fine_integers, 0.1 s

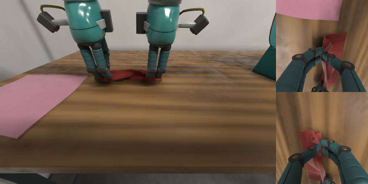R 434 -43 834, 28 0 -96, -96 1 -28, 0, tips 0 -9 146, 12 3 147, -12 4 147. L 429 90 836, 27 0 -96, 96 0 27, 0, tips 0 8 146, 12 -5 147, -12 -5 147. Base. Head 0 35. Camera 185 0 940, 82 0 -57, 0 -100 0
43359,-4319,83358,-20601,20765,-2896,0,0,-908,14555,1152,292,14671,-1152,434,14673,42910,9000,83632,20794,20751,2846,0,0,817,14593,1151,-472,14704,-1152,-463,14677,0,0,0,-23,6108

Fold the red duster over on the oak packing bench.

42566,-4303,82915,-20484,20664,-3088,0,0,1569,13106,1152,-1540,13648,-1151,-1461,13683,42089,9056,82988,20696,20661,3009,0,0,-1792,13053,1151,1559,13588,-1151,1449,13657,-1,-24,0,-30,6106
